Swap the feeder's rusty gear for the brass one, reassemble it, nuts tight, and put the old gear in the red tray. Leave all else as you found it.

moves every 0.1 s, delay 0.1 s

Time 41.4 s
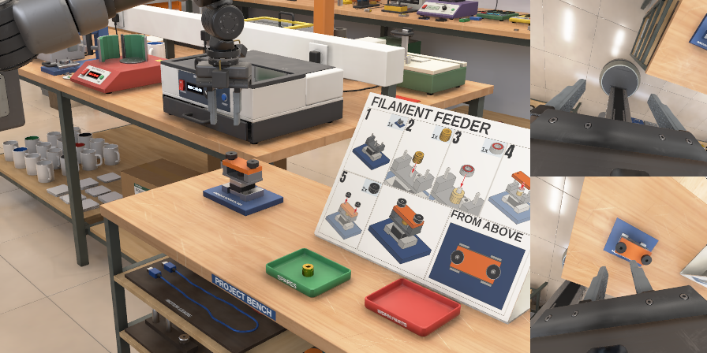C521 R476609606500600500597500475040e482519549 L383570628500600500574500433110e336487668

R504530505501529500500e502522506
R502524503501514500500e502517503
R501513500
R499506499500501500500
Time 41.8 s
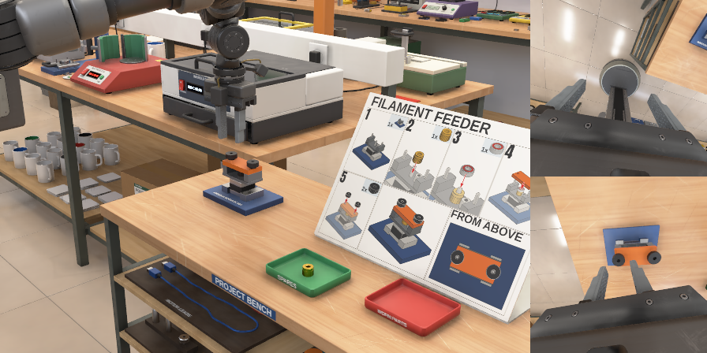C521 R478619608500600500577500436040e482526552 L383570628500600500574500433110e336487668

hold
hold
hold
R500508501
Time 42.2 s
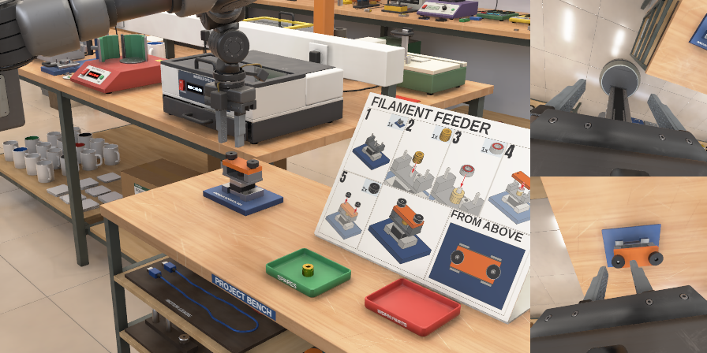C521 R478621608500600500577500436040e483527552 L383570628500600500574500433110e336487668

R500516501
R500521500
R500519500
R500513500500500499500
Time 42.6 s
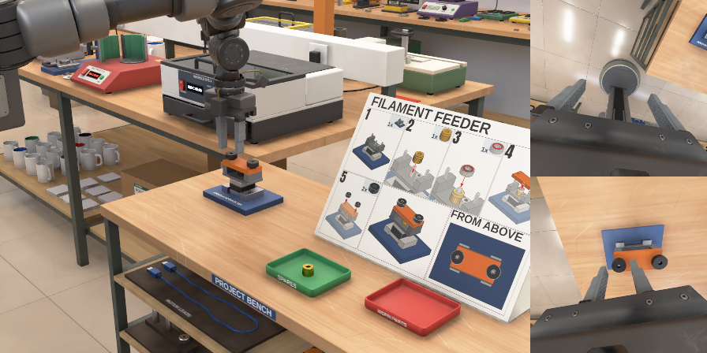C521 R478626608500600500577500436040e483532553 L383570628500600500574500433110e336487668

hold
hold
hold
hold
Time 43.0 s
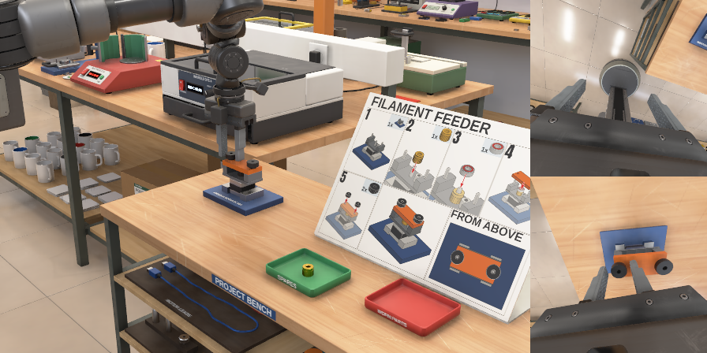C521 R478629608500600500577500436040e483533554 L383570628500600500574500433110e336487668

R500500500500500500460
hold
hold
hold
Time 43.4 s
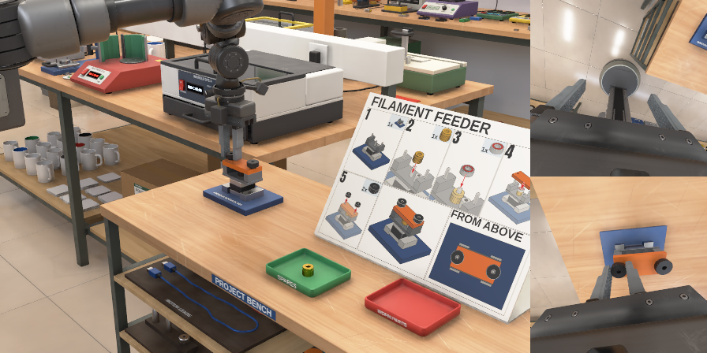C521 R478629608501600500577499436025e483533554 L383570628500600500574500433110e336487668

hold
hold
R499499500500487500500
R499499500500464500500
R499499500500444500500e496486504
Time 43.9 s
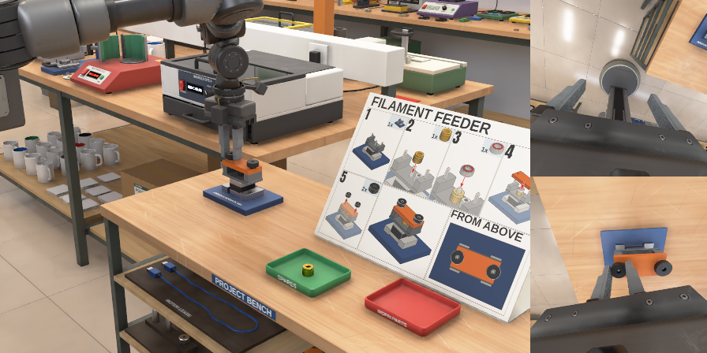C521 R478629608501600500582499443024e483532554 L383570628500600500574500433110e336487668

R499499500500434500500
R500499500500434500500
R500499500499433500500e498495502
R500499500499433500500
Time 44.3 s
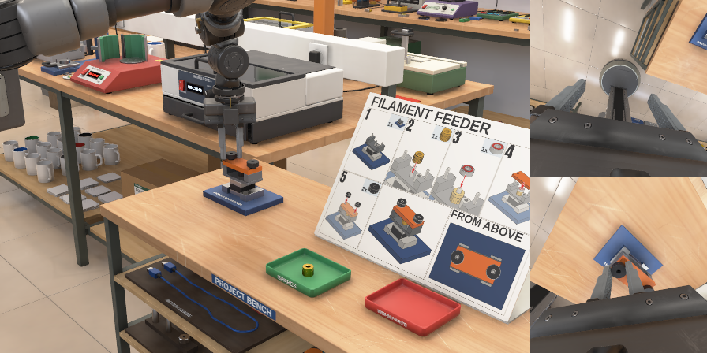C521 R478628608501600500597499522024e481528555 L383570628500600500574500433110e336487668

R500499500499434500500e500500500
R500499500500433500500e501502499
R500499500500433500500
R500499500500433500500e500500500
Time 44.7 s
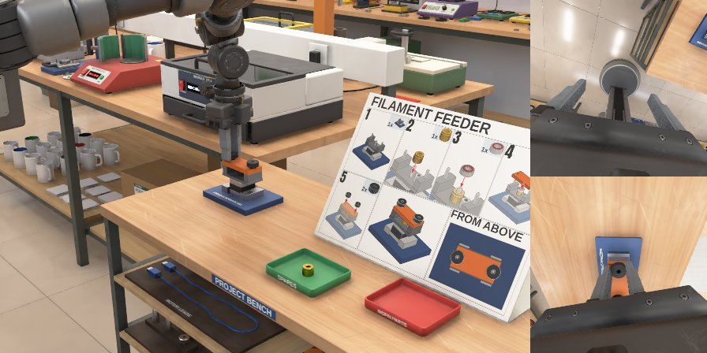C521 R478628608500600500546500589024e481528555 L383570628500600500574500433110e336487668

R500499500499433500500
R500499500499433500500e500503501
R500499500500433500500
R500499500500433500500e500500500
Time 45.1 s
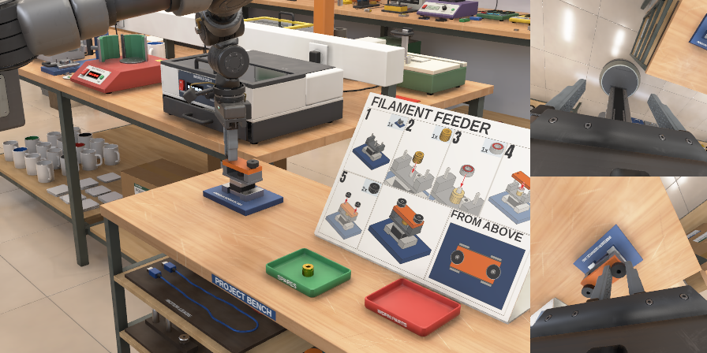C521 R478628608500600500463500593024e481527555 L383570628500600500574500433110e336487668

R500499501500433500500e499498501
R500499501500432500500e500501500
R500499501500433499500e499500502
R500499501500433499500e499500502
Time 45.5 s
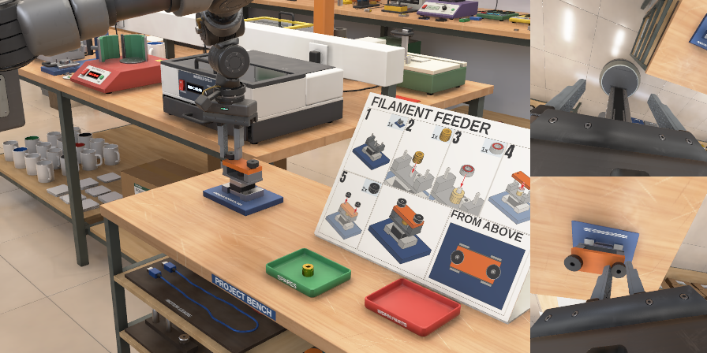C521 R478628608500600500405500531024e481527555 L383570628500600500574500433110e336487668

R500499501500434499500e500502501
R500499501500433499500
R500499501500433499500e500500500
R500499501500433499500
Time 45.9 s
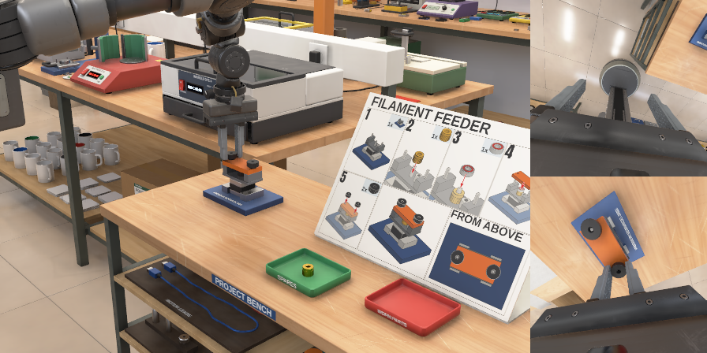C521 R478628608500600500421500438024e481527555 L383570628500600500574500433110e336487668

R499499501500434500500
R499499501500446500500
R499499501500469500500
hold
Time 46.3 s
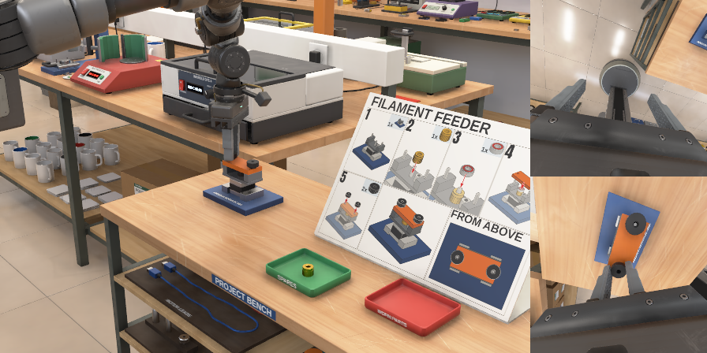C521 R478628608500600500475500403024e480525556 L383570628500600500574500433110e336487668

hold
hold
R499499500500500500510
hold
hold
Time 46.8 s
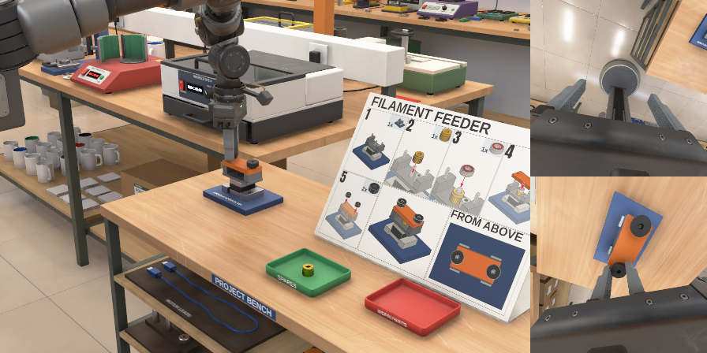C521 R478628608500600500480500402024e480524557 L383570628500600500574500433110e336487668

hold
R500500500
hold
R500500500500513500500
R500500500500536500500
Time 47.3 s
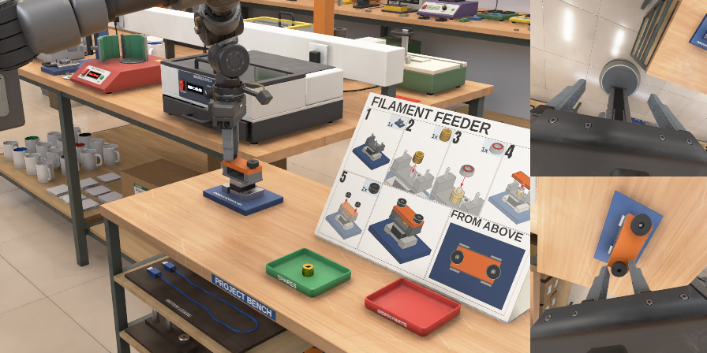C521 R478628609500600500479500402034e480525557 L383570628500600500574500433110e336487668

R500500500500556500500
R500500500500565499500
R500500499500567499500
R500500499501567500500
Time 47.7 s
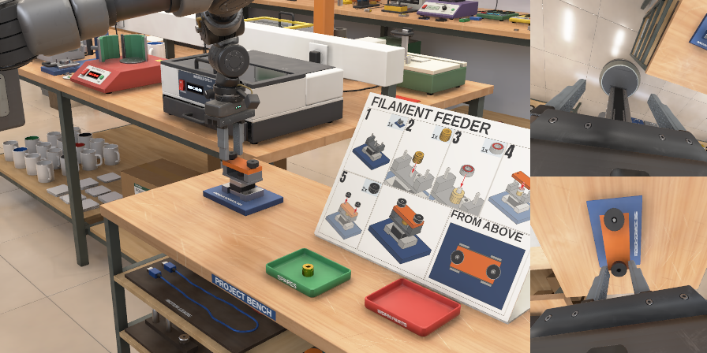C521 R478628609500600500428500431034e481528555 L383570628500600500574500433110e336487668

R500500500501566500500
R500500500500566500500
R500500500500567500500
R500500500500567500500e501506499
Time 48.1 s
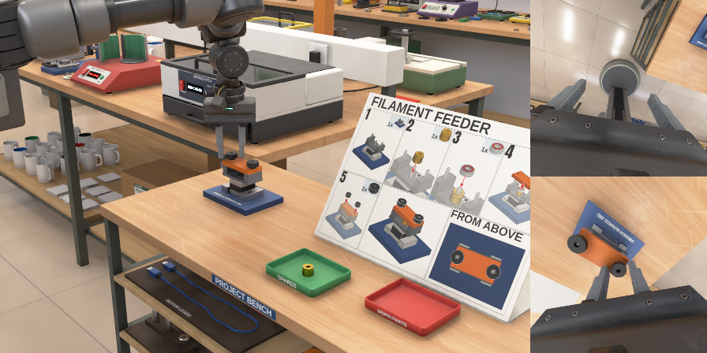C521 R478628608500600500402500520034e483535553 L383570628500600500574500433110e336487668

R500500500500567500500e500500500
R500500500500566500500e498496503
R499500500500567500500e500500500
R499499500500567500500e499497501
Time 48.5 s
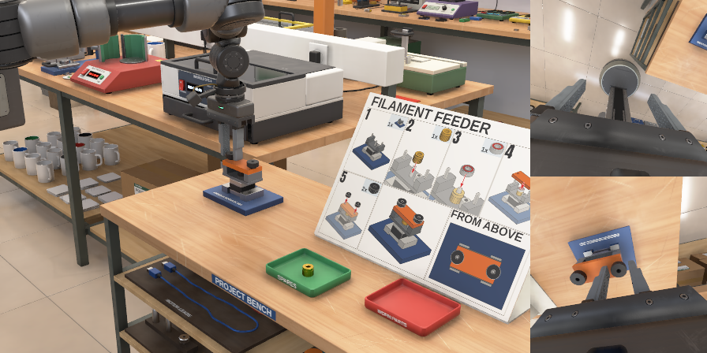C521 R478628608500600500443500582034e483535553 L383570628500600500574500433110e336487668

R500500500500567500500
R500499500500566500500e500501500
R500500500500567500500e501500499
R500500500500567500500e500497500
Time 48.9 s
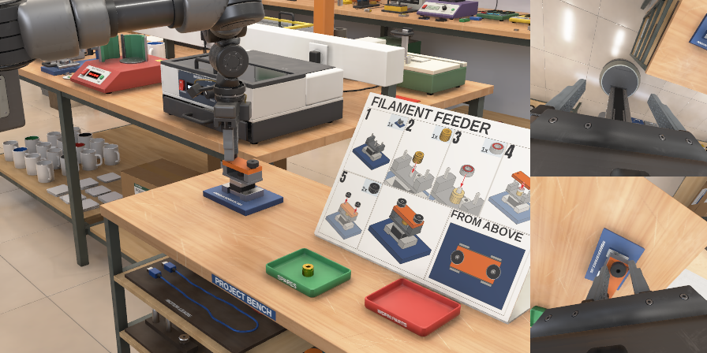C521 R478628608500600500526500597034e484536552 L383570628500600500574500433110e336487668

R499500500500567500500e500499500
R499500500500567500500e500500500
R500499500500567500500e500498500
R500500500500567500500
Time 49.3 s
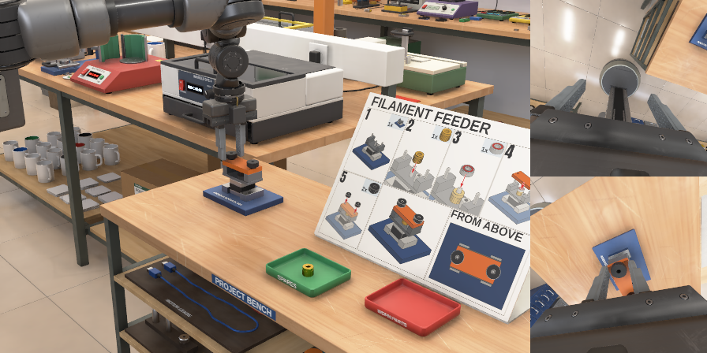C521 R478628608500600500594500533034e483535553 L383570628500600500574500433110e336487668

R500500500500566500500e500499500
R500500500500567500500
R500500500500554500500
R499500500500531500500
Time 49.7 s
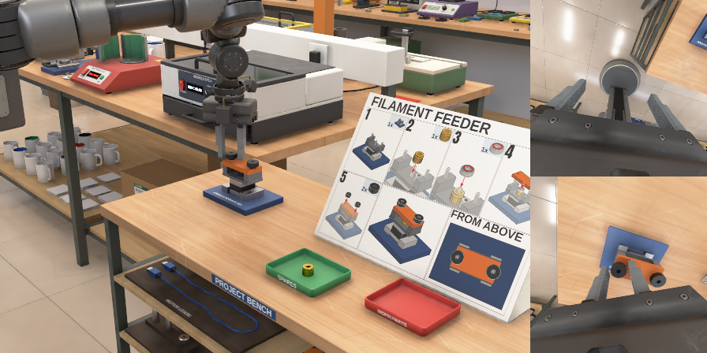C521 R478628608500600500591500459034e483535553 L383570628500600500574500433110e336487668

R500500499500511500500
hold
hold
R500500500500499500466
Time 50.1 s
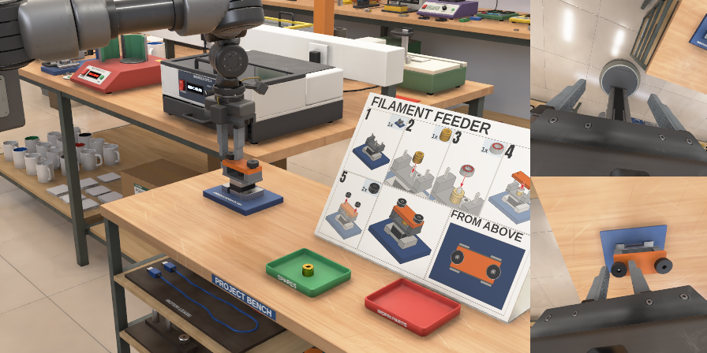C521 R478628608500600500576500435034e484537552 L383570628500600500574500433110e336487668

hold
R500500500500500500500
hold
R500500500500496500500
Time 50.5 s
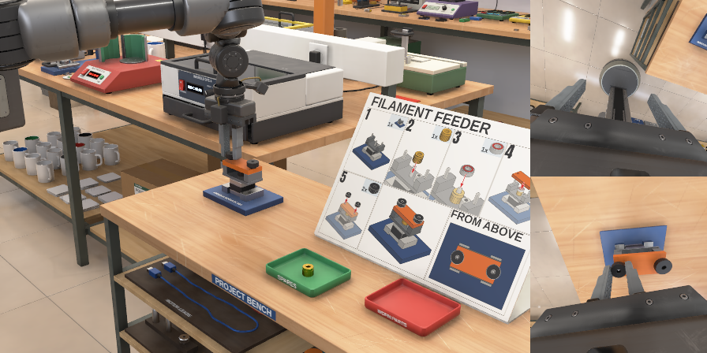C521 R478628608500600500577500436023e484537552 L383570628500600500574500433110e336487668

R500500500500476500500e499491501
R500500500500453500500
R500500500500438500500
R500500500500434500500
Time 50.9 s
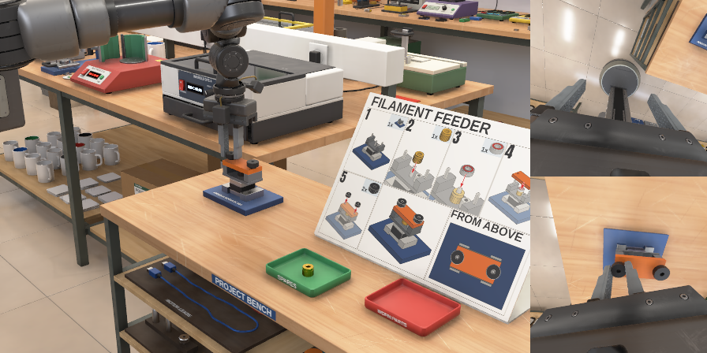C521 R478628608500600500591500460023e483535553 L383570628500600500574500433110e336487668

R500500500500434500500e496486505
R500500500500433500500
R500500500500433500500
R500500500500433500500
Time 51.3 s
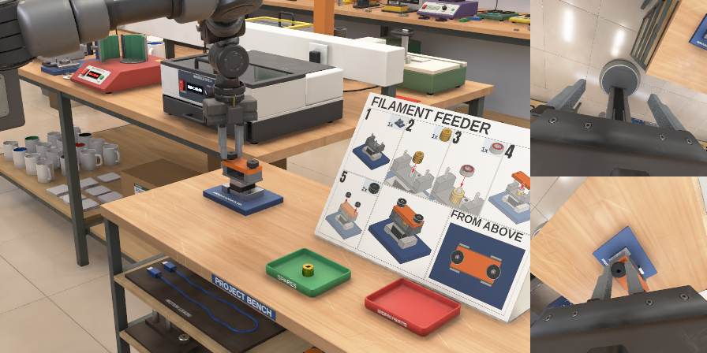C521 R478628608500600500585500552023e482529554 L383570628500600500574500433110e336487668

R500500500500433500500
R500500500500433499500e497496504
R500500500500433499500e499501502
R500500500500434499500
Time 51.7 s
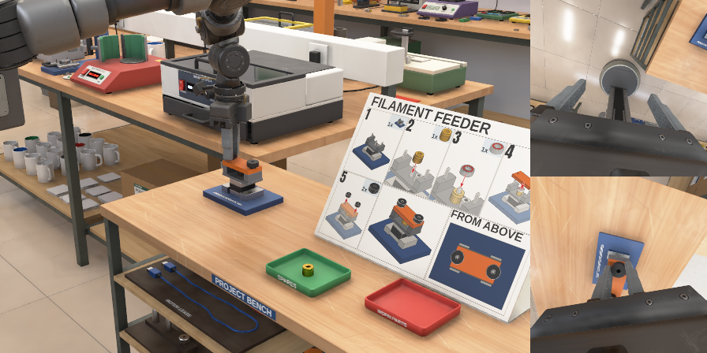C521 R478628608500600500526500597023e481527555 L383570628500600500574500433110e336487668

R500500500500434500500e500500500
R500500500500433500500e500501500
R500500500500433500500e500501500
R500500500500433500500e501502499
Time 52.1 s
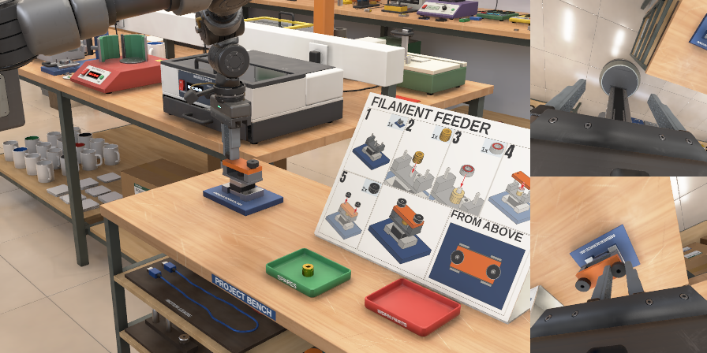C521 R478628608500600500443500582023e481527555 L383570628500600500574500433110e336487668

R500500500500434499500
R500500501500434499500e500502501
R500500501500434500500
R500499501500433500500e501503499
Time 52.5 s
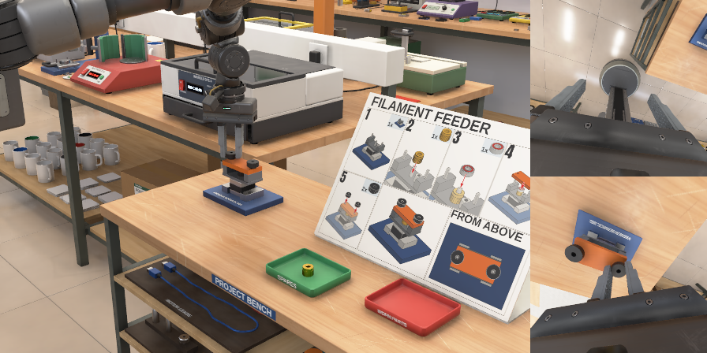C521 R478628608500600500400500500023e481527555 L383570628500600500574500433110e336487668

R500499501500433500500
R500499500500433500500e501500498
R500499500500433500500
R500499500500437500500
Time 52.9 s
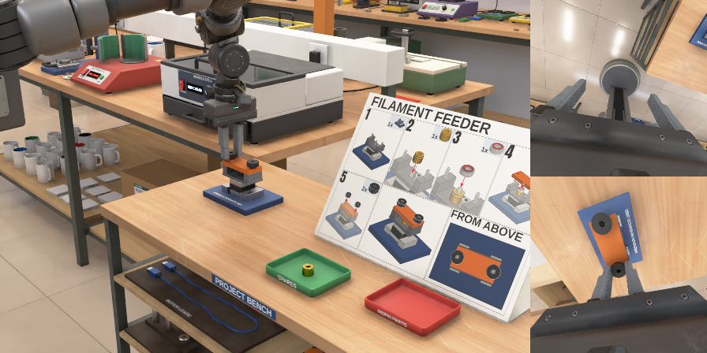C521 R478628608500600500436500423023e481526555 L383570628500600500574500433110e336487668

R500499500500457500500
hold
hold
hold
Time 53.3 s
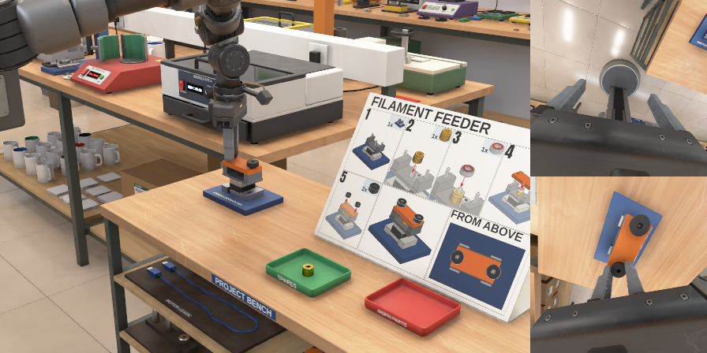C521 R478628608500600500479500402023e480524556 L383570628500600500574500433110e336487668

R500500500500500500511
hold
hold
R499500500
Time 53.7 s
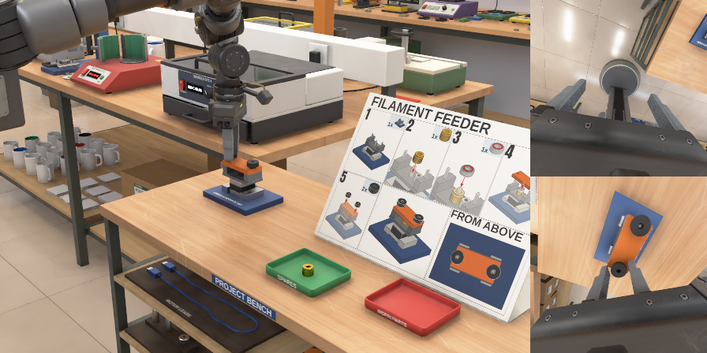C521 R478628608500600500479500402034e480524556 L383570628500600500574500433110e336487668

R499500500500504500500
R499500500500524500500
R500500500500547500500
R500500500500562500500
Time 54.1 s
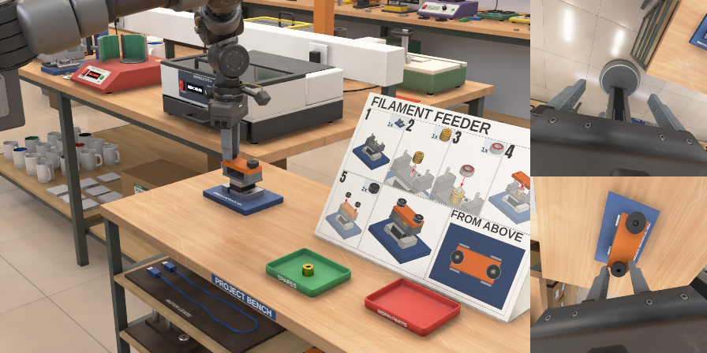C521 R478628608500600500453500412034e481526556 L383570628500600500574500433110e336487668

R501500500500566500500
R500500499500566500500
R500500500500567499500
R500499500500567500500
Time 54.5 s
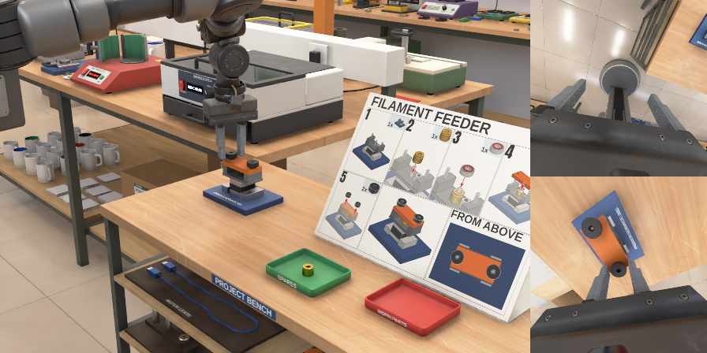C521 R478628608500600500406500467034e482530554 L383570628500600500574500433110e336487668

R500500500500567500500
R500500500500567500500e501506499
R500501500500567500500e500501500
R500499500500566500500
